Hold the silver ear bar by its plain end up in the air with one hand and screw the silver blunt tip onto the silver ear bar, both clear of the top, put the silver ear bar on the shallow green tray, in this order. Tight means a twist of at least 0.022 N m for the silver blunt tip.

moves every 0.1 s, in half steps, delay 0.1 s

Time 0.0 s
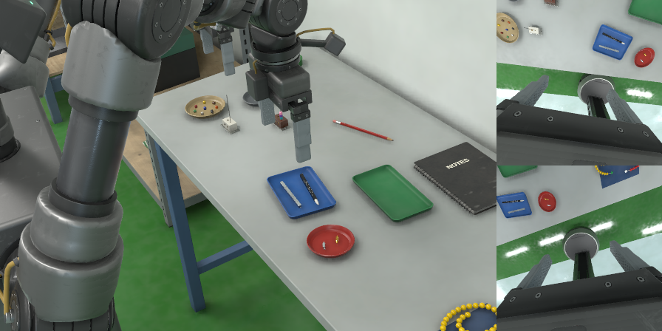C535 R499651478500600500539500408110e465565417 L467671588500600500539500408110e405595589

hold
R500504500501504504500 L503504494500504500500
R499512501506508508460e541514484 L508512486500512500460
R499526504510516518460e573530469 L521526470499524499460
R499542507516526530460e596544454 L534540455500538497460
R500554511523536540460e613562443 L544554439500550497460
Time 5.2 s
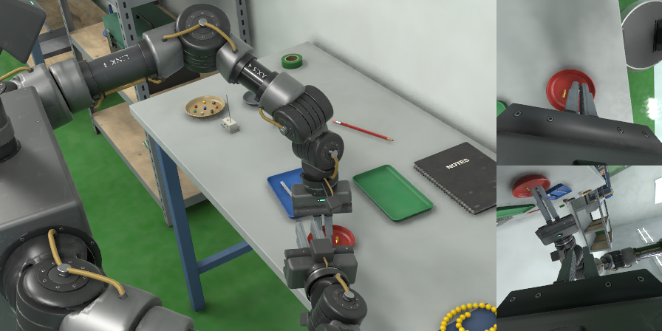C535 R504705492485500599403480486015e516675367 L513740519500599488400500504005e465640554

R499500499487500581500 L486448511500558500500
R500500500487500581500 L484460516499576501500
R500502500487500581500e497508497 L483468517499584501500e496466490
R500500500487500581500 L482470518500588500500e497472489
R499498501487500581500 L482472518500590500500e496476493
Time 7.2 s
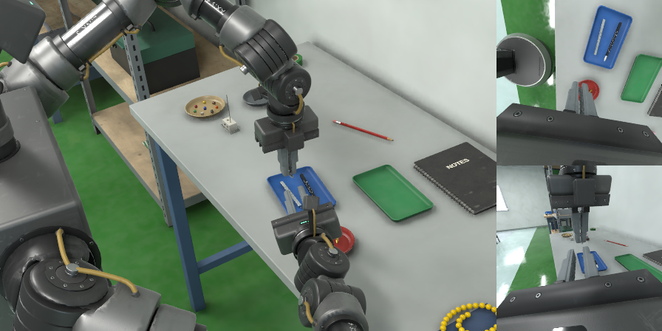C535 R500705518485499599598488514015e516689388 L498707535496599512595500530005e453608556

R499498516 L501496476501516501500
R499500507 L501500482
hold
R499500501 L500500500
hold
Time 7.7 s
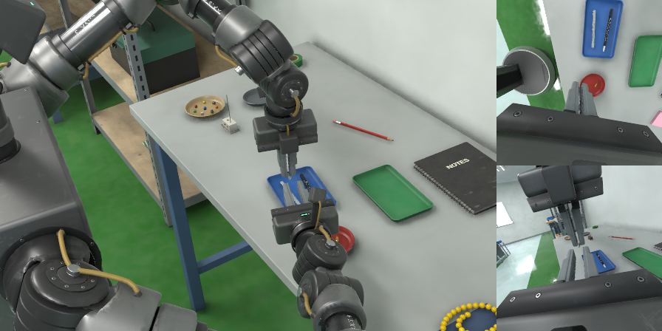C535 R500705521485499599599500515015e515690392 L498705532498599513599500514005e453607554

L500500500499500499500
hold
hold
R499500507499500501500
R499500516
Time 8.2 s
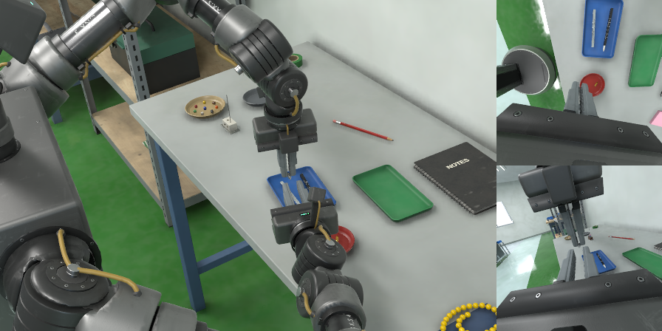C535 R499705521485500599599500515015e515690391 L498705532498599512599500514005e453607554

R496498527
R494498534
R494498531
R497500520
hold
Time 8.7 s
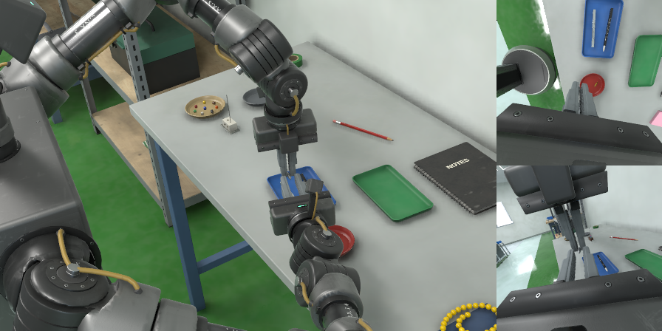C535 R499705528485500599599500515015e515691397 L498705532498599512599500514005e453607554

hold
R500500500
R500500500500500500495
hold
hold
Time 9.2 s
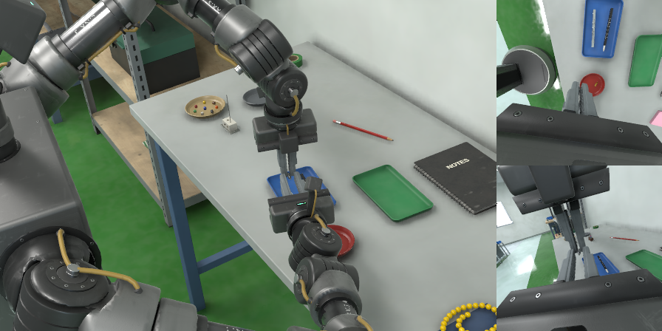C535 R498705529485500599599500515014e515691398 L498705532498599512599500514005e453607554

R500498500500500500497
hold
R500500500500500500497
hold
hold
